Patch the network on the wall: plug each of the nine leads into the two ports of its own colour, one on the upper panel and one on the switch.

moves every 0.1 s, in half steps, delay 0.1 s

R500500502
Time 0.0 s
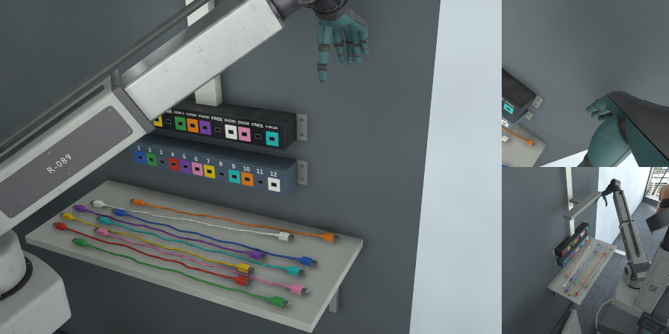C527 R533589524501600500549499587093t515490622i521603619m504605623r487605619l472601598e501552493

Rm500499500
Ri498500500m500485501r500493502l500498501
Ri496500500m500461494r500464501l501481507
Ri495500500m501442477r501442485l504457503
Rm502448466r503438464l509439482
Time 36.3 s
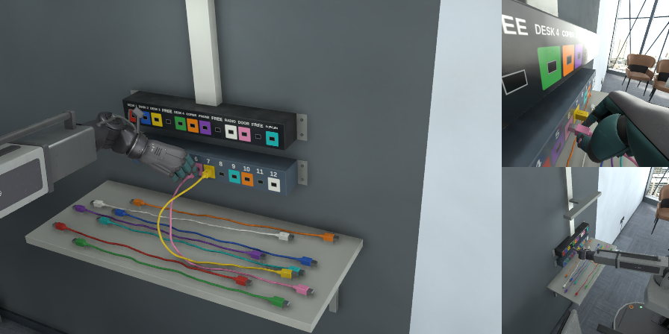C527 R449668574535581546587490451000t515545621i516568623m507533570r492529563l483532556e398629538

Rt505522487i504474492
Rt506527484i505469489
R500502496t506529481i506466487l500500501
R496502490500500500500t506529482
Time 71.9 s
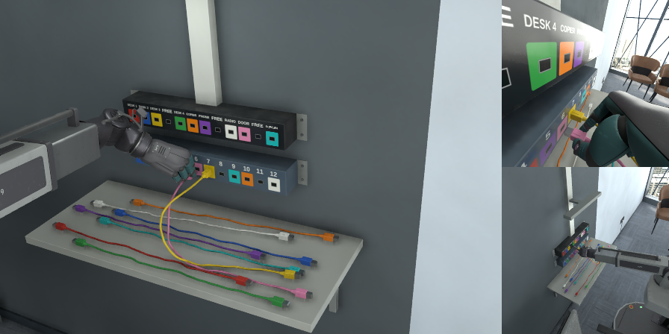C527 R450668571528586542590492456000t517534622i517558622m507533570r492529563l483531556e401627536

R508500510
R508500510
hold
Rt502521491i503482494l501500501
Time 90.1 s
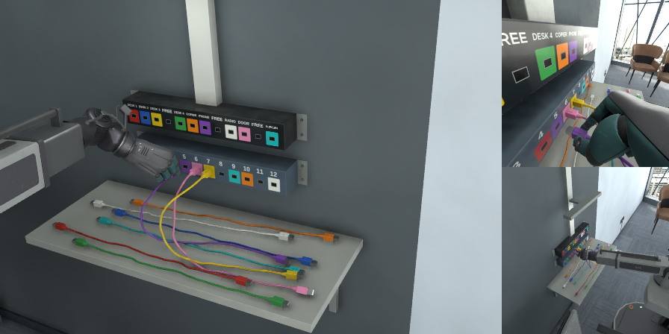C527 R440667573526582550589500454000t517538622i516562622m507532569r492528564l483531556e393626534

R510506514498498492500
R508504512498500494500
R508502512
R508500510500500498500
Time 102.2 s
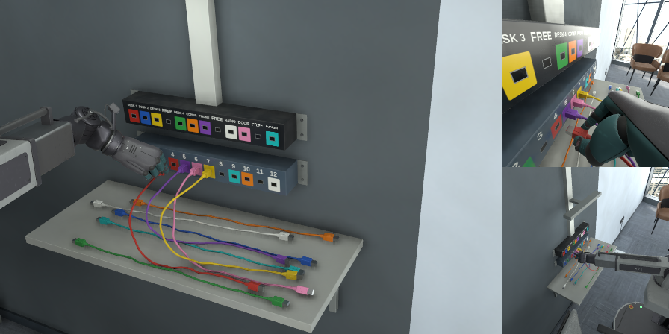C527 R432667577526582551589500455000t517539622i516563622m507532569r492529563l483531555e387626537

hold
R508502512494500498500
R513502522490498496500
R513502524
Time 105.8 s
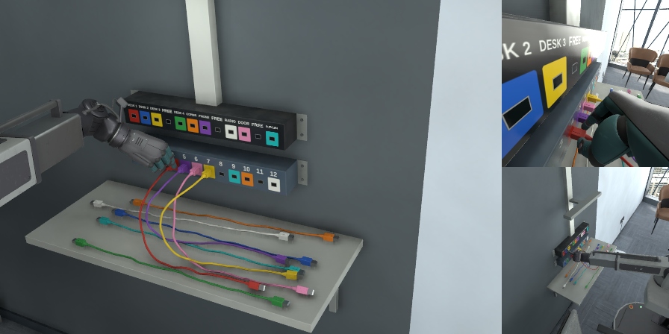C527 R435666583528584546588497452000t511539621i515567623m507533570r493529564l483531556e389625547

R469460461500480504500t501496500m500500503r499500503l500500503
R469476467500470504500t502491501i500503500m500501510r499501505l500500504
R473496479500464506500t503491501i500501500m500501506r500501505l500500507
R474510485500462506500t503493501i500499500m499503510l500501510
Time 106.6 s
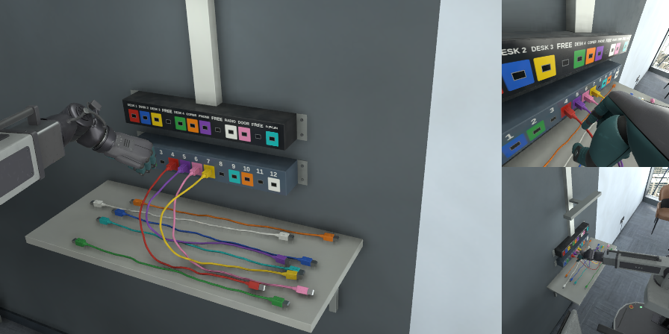C527 R422662573501585552600503494009t515528621i515569623m506535585r492530573l482531565e386619523

R476520489498462506500r499501503l500501502
R476522489498462506500r500501503l500501502
R476524489500462508500l500501502
R476526487500462508500
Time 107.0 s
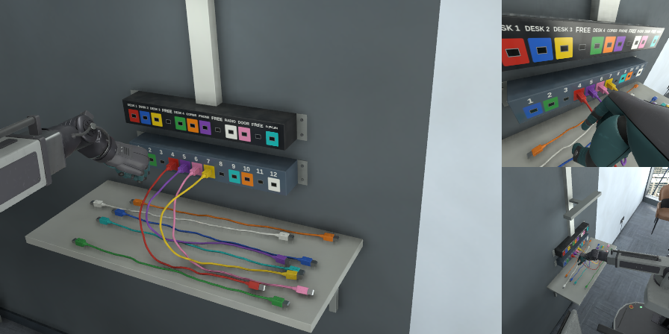C527 R415667571483586549597507521009t515528621i515568623m506536587r491532577l482532568e389622515

R476528485500462508500r500500501l501500503
R477530483500462506500
R477532479500462506500l500500501
R475534477500462506500l500500501
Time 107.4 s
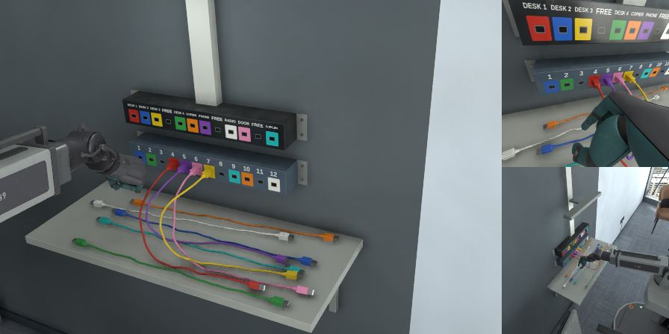C527 R409673568467584542588511547009t515528621i515568623m506536587r491532578l482532570e393626509

R475534473502462506500
R477536471502462506500
R479536467502462506500
R479540465504460506500
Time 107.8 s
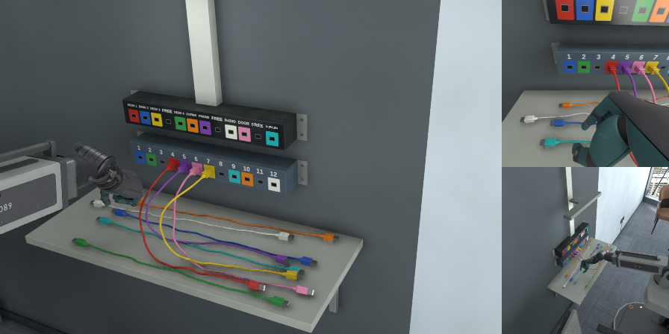C527 R403680562454583532572513569009t515528621i515568623m506536587r491532578l482532570e397631503

R479540463504462506500
R477544459504462504500
R475544459506464504500
R481538465506470502500
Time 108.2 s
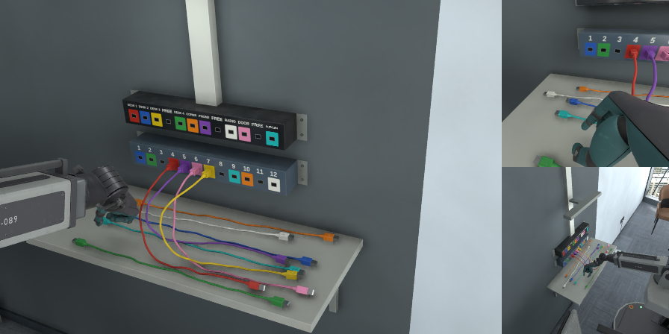C527 R398689553444580521550513586009t515528621i515568623m506536587r491532578l482532571e402639498

R485532475504478500500
R492518486502488500500
hold
hold
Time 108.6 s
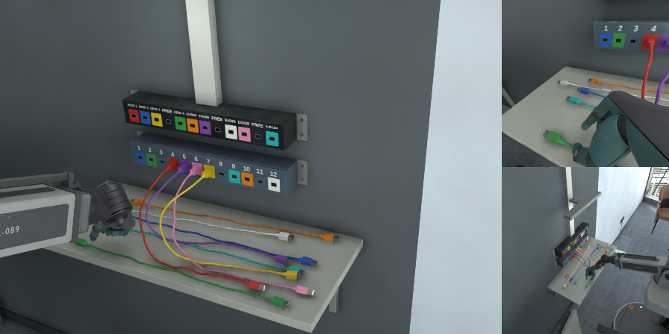C527 R395694549441579516538510592009t515528621i515568623m506536587r491532578l482532571e404646494

hold
R484504507502494498500
R466508513506490496500
R455512517510488494500
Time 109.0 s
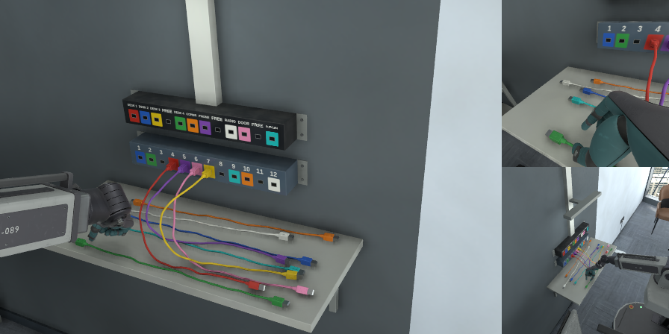C527 R393695549442580515536509593009t515528621i515568623m506536587r491532578l482532571e404646494

R455514517510486494500
R464516513508488494500
R474518509506492496500
R484518505504496500500
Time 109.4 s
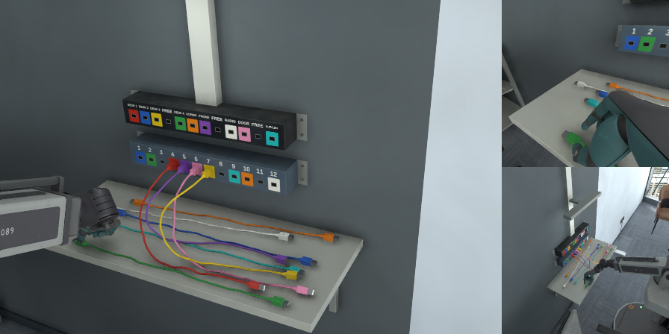C527 R384698552444581515528502596009t515528621i515568623m506536587r491532578l482532571e398649497

R492516504
R498516502
R500516500500500500500
R500512500
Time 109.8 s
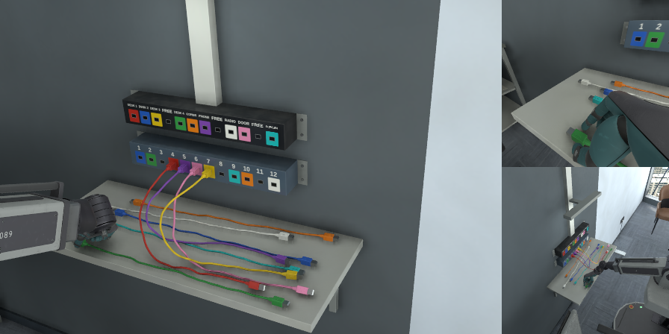C527 R382701553443581516527500596009t515528621i515568623m506536587r491532578l482532571e396653497

hold
Rt500499501
Rt500502501i500498500
Rt499503501i500496500
Rt499504500
Rt499505500i500496500
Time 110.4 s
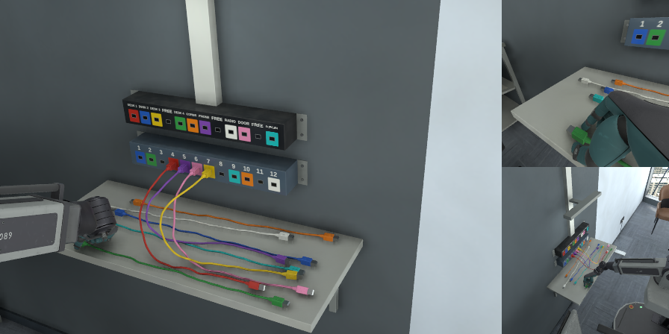C527 R382702553444581515527500596007t516529622i515566623m506536587r491532578l482532571e396654497

R502502502t499505499i501495499
Rt499505500i501495499
Rt499505500
Rt499504498i500501500
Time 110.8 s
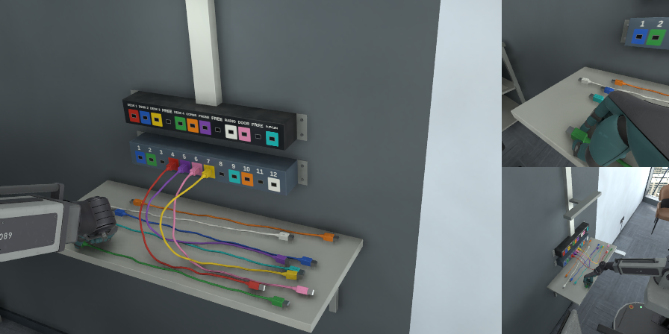C527 R382702553444581515527500596001t517533622i516561622m506536587r491532578l482532571e396654497

Rt500512495i501492498m500499497r500499496l501499498
Rt501519491i503483495m500498496l502499496
Rt500512495i502486496m500498496r500499496
Rt500505498i501492498m500498496r500499496l502499496
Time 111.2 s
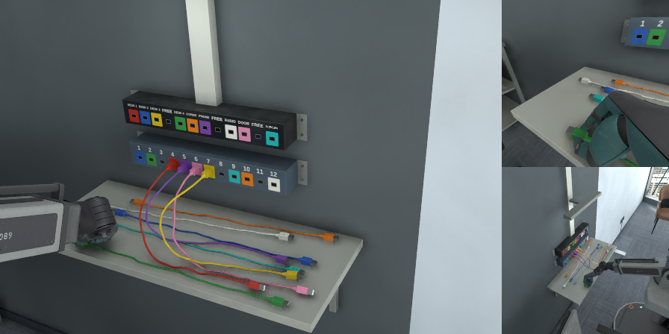C527 R382702553444581515527500596000t516536621i516562622m506535585r491531576l482532568e396654497

Rm500498496r500499496l501499496
Rm501499496r500499496l501499496
Rm501499496r500499496l501499496
R504488504498502500500t501511496i501488497m500499496r500499496l501500497
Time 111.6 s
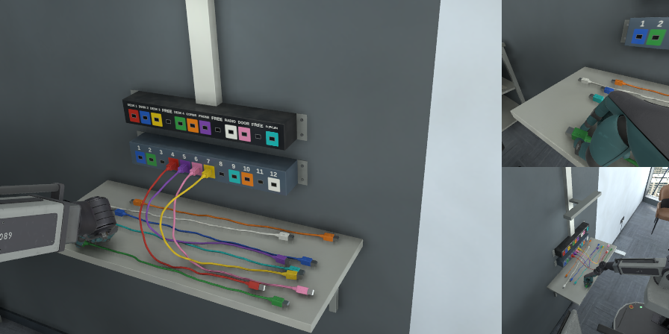C527 R382702553444581515527500596000t516535621i516561622m506533580r492530572l483530563e396654497

R508468510496508502500t502512495i502486496m500499496r500499496l501500497
R513448520494516506500t502513495m500499496r500499496
R521434533490526506500t502514495i503485496m500499496r500499496l500501498
R527430541490534506500t502516494i503483495r500500496
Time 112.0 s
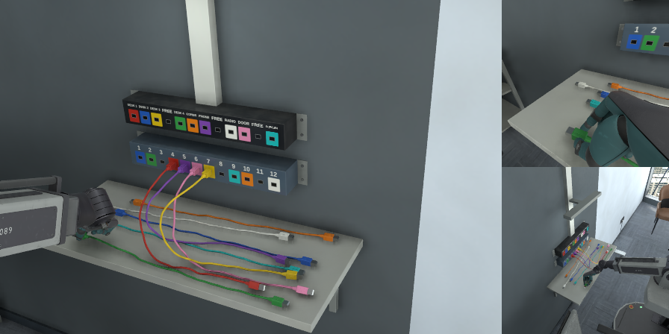C527 R383696555443581517532503595000t516536621i516560622m507532575r492529568l484530559e396648499

R529434543490538506500t502520492i503479493m500500497r500500496l500501499
R529444539492538504500t503523490i503476491
R529452535494540502500t504526488i504473489m500501498r500500497
R529460531498540500500t505529485i506470486
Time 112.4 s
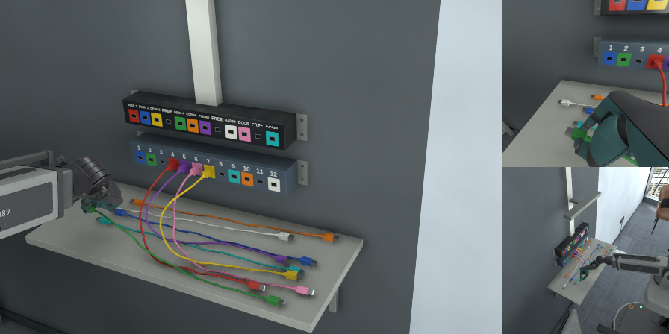C527 R389683563445580525554512583000t516536621i516560622m507532571r492529565l483531557e394636504

R527468527500540498500t506532482i507466484m500501499
R527474523500540496500i507467484
R525478521500538494500
R525480519500540494500
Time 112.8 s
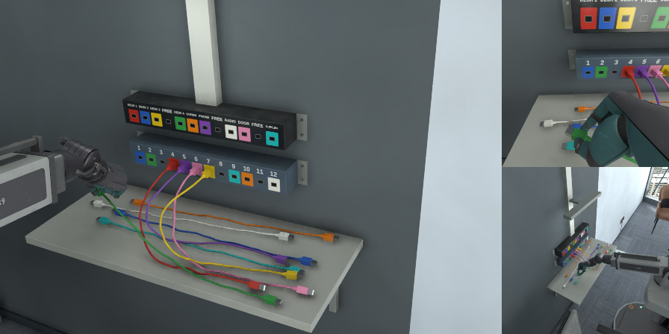C527 R395676569455581538576512564000t516536621i516560622m507533570r492529564l483531557e390630507

R523486517500540494500
R523490517500540494500
R523490519500540494500
R523492517500540496500
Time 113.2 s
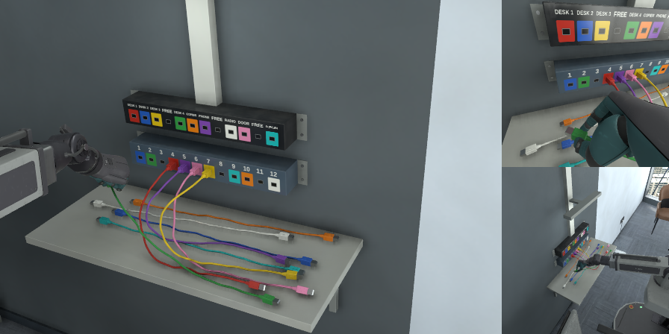C527 R400672574471582548591508541000t516536621i516560622m507533570r492529564l483531557e384627511

R522494515500540496500
R522494515500540496500
R522494515500540496500
R520496513498538496500
